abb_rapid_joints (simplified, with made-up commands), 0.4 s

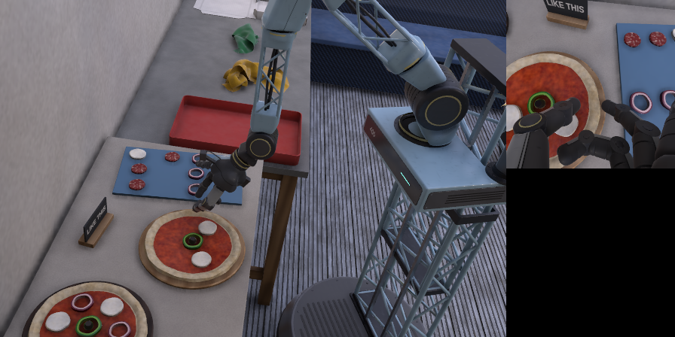R joints 12 47 6 133 14 -33 82, 644 -92 89, 52 -15 -84, -27 -96 0, 34, tips 0 -29 176, 30 128 154, 0 29 178, -30 -25 119. Torso joints 711. Camera 908 1062 1162, -26 -74 -62, -96 24 12
MoveAbsJ [12.3,47.0,6.0,132.6,14.1,-33.1,82.1], v10, fine, tool0;
g_MoveTo 34.4;
Set_thumb [0.0,-29.1,176.0];
Set_index [30.3,127.9,153.9];
Set_middle [0.0,28.6,178.2];
Set_ring [-30.3,-25.3,119.2];
Set_torso [710.5];

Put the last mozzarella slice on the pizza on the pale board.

MoveAbsJ [20.7,47.5,5.1,125.9,6.7,-27.1,81.8], v300, fine, tool0;
g_MoveTo 34.7;
Set_thumb [0.0,-29.5,176.1];
Set_index [30.3,128.9,152.9];
Set_middle [0.0,28.8,178.1];
Set_ring [-30.3,-24.8,119.0];
